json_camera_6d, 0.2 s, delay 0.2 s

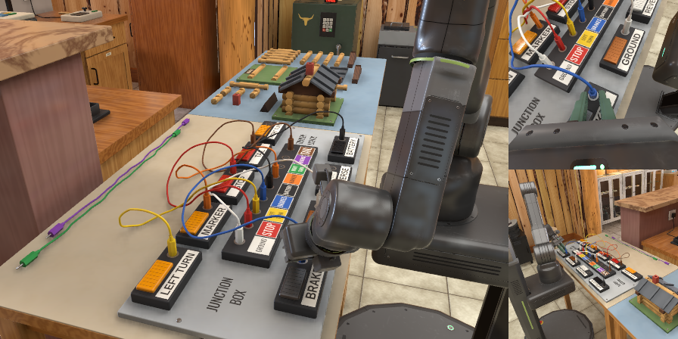R 85 141 756, -15 39 91, 97 -11 20, 19. Base. Camera 532, 0 -89 -46
{"arm": {"position": [0.085, 0.141, 0.756], "rotation": [-0.175, -0.917, 0.359, 0.973, -0.105, 0.204], "gripper": 0.019}, "base": [0.000, 0.000, 0.000]}

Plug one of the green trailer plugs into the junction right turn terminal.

{"arm": {"position": [0.088, 0.132, 0.743], "rotation": [-0.175, -0.916, 0.360, 0.974, -0.107, 0.202], "gripper": 0.028}, "base": [0.000, 0.000, 0.000]}
